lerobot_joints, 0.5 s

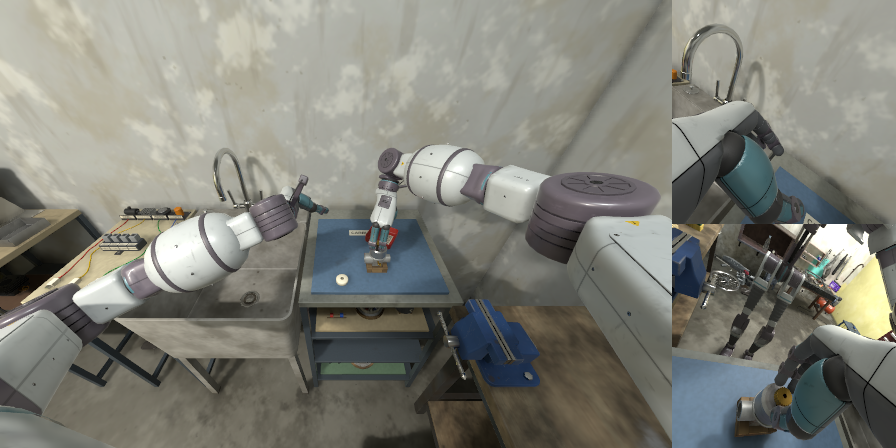R joints 103 12 -102 56 -54 99 55, 732 0 142, -1 2 -100, -97 23 1, 28, tips 22 34 153, 34 82 154, 9 82 154. L joints 53 53 -43 125 10 -77 131, 736 226 252, 68 -46 -57, -56 -83 1, 44, tips 22 -14 153, 22 -101 154, 8 -54 93. Torso joints 527. Camera 163 20 654, 76 18 -62, 23 -97 0
{"right_j1.pos": 103.3, "right_j2.pos": 12.3, "right_j3.pos": -102.1, "right_j4.pos": 55.8, "right_j5.pos": -53.5, "right_j6.pos": 99.3, "right_j7.pos": 55.3, "right_grip.pos": 24, "right_thumb_x.pos": 21.5, "right_thumb_y.pos": 33.6, "right_thumb_z.pos": 152.8, "right_index_x.pos": 33.8, "right_index_y.pos": 81.9, "right_index_z.pos": 154.0, "right_middle_x.pos": 8.6, "right_middle_y.pos": 82.4, "right_middle_z.pos": 154.4, "left_j1.pos": 53.4, "left_j2.pos": 52.5, "left_j3.pos": -43.2, "left_j4.pos": 125.2, "left_j5.pos": 10.3, "left_j6.pos": -76.7, "left_j7.pos": 130.7, "left_grip.pos": 37, "left_thumb_x.pos": 21.6, "left_thumb_y.pos": -13.8, "left_thumb_z.pos": 153.4, "left_index_x.pos": 21.7, "left_index_y.pos": -101.5, "left_index_z.pos": 154.5, "left_middle_x.pos": 8.2, "left_middle_y.pos": -54.3, "left_middle_z.pos": 92.6, "t1.pos": 527.0}

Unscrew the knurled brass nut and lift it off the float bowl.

{"right_j1.pos": 103.3, "right_j2.pos": 12.1, "right_j3.pos": -102.2, "right_j4.pos": 55.7, "right_j5.pos": -53.7, "right_j6.pos": 99.8, "right_j7.pos": 54.3, "right_grip.pos": 16, "right_thumb_x.pos": 21.7, "right_thumb_y.pos": 39.4, "right_thumb_z.pos": 153.8, "right_index_x.pos": 33.8, "right_index_y.pos": 75.9, "right_index_z.pos": 154.6, "right_middle_x.pos": 9.6, "right_middle_y.pos": 81.1, "right_middle_z.pos": 154.5, "left_j1.pos": 53.4, "left_j2.pos": 52.5, "left_j3.pos": -43.2, "left_j4.pos": 125.2, "left_j5.pos": 10.2, "left_j6.pos": -76.8, "left_j7.pos": 130.7, "left_grip.pos": 37, "left_thumb_x.pos": 21.7, "left_thumb_y.pos": -13.4, "left_thumb_z.pos": 153.4, "left_index_x.pos": 21.6, "left_index_y.pos": -101.5, "left_index_z.pos": 154.6, "left_middle_x.pos": 8.2, "left_middle_y.pos": -55.0, "left_middle_z.pos": 93.2, "t1.pos": 527.1}
